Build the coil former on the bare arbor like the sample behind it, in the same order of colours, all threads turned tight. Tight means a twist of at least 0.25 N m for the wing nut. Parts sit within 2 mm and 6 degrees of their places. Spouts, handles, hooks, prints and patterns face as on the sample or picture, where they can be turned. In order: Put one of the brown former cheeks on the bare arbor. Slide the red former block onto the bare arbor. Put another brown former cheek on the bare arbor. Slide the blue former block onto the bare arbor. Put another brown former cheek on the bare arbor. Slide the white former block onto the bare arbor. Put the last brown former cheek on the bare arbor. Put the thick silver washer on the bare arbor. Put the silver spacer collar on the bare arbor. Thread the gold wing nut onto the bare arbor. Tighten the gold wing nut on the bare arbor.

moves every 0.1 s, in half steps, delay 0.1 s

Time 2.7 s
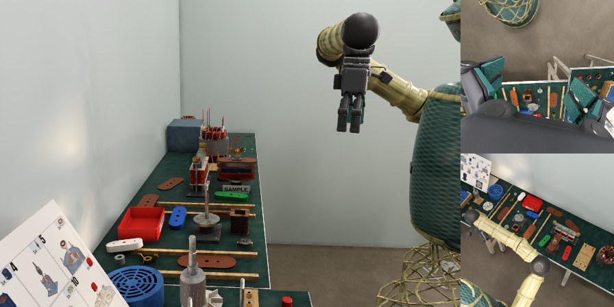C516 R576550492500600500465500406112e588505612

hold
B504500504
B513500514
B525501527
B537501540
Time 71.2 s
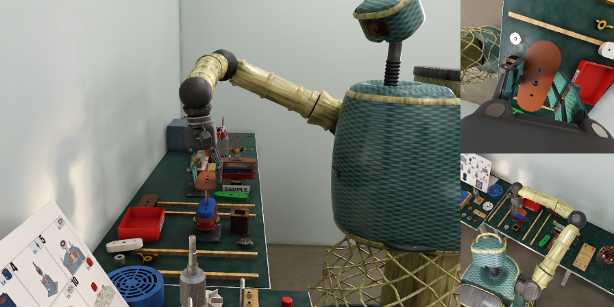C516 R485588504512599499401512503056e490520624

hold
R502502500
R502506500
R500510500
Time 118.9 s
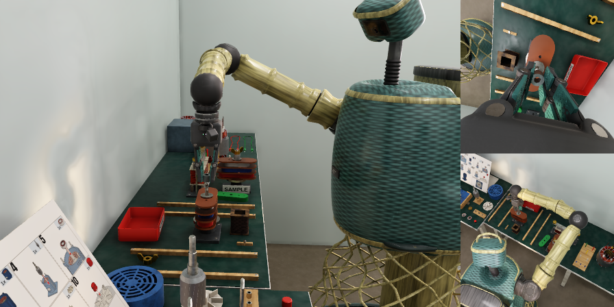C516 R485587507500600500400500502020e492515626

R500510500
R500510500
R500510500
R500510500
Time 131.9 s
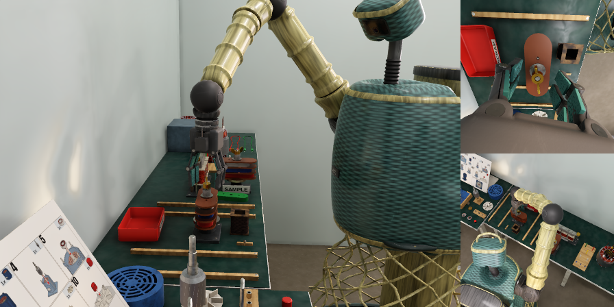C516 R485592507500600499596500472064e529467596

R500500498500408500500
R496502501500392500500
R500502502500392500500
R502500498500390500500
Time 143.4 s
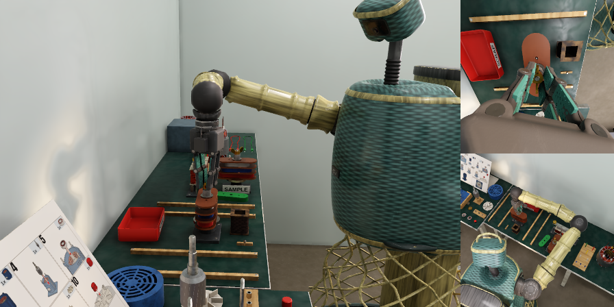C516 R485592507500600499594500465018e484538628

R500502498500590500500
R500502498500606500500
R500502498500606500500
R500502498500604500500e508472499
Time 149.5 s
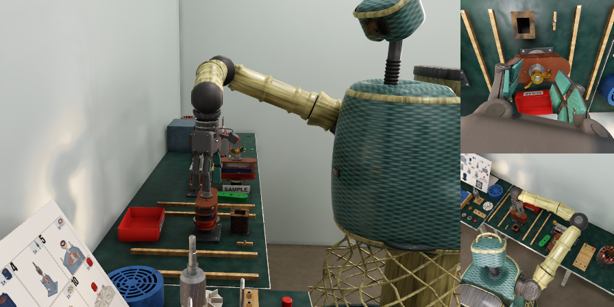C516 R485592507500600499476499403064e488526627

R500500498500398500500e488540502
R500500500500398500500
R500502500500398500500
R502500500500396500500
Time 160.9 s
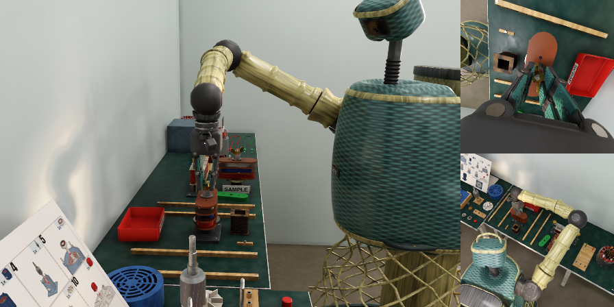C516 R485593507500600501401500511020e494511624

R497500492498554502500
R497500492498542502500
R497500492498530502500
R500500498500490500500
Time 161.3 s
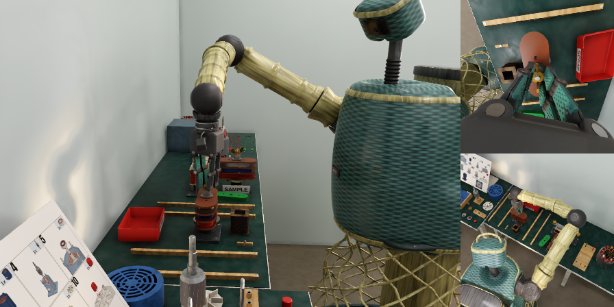C516 R485593507501600500410500544020e496507623

hold
R500500498500494500500
hold
hold
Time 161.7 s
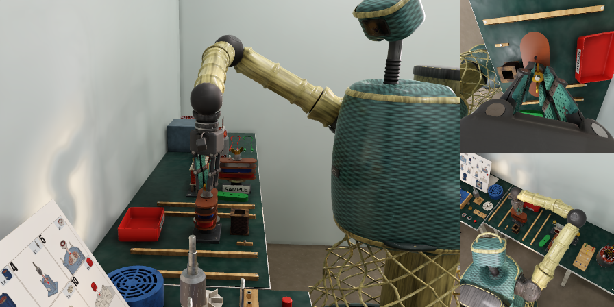C516 R485593507501600501408500540019e495507623

R500500498500500500537
hold
hold
hold
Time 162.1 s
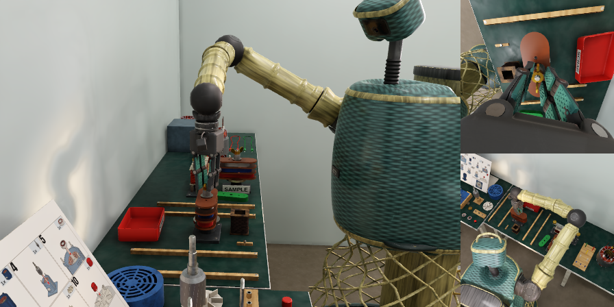C516 R485593507501600501408500539023e495507623

hold
hold
R500496500500502500460
R500488500500502500460
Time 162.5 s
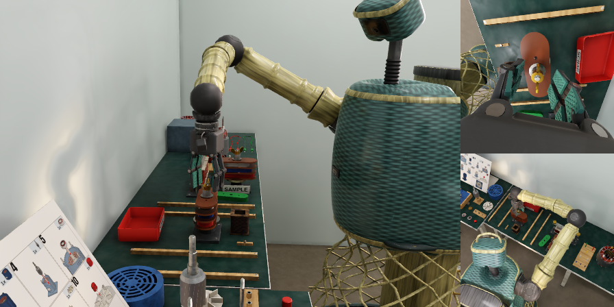C516 R485593507501600501408500540056e495507623

R500472500500500500466
R500454500
R500436500500500500519
R500424498
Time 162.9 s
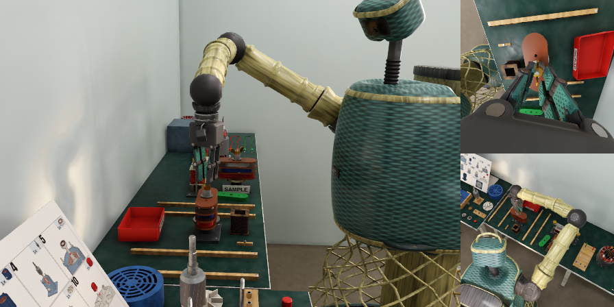C516 R485586507501600501408500540023e497505624

R502422498500500500520
R500430500
R500444500500500500507
R500464500
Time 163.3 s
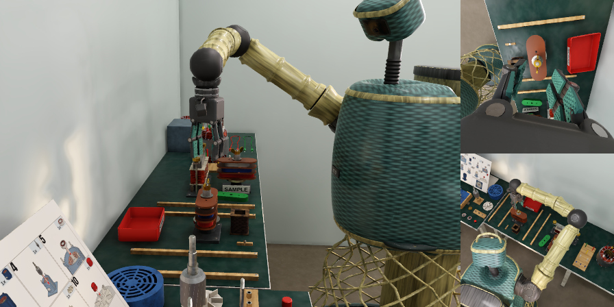C516 R485569507500600500408500540054e501498625

R500480500
hold
R500498500
hold
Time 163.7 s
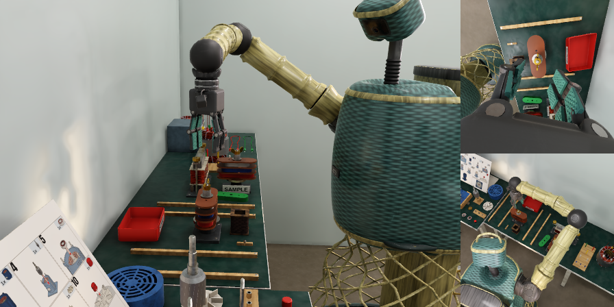C516 R485566507501600500408500540056e502496626

hold
hold
hold
hold
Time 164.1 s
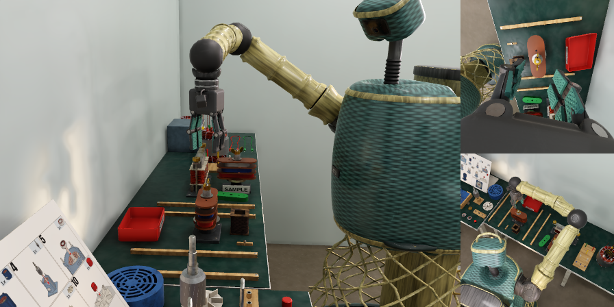C516 R485566507501600501408500540056e502496625

hold
hold
hold
hold
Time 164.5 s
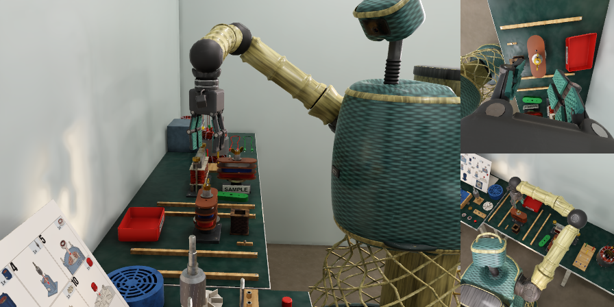C516 R485566507501600501408500540056e502496625

done
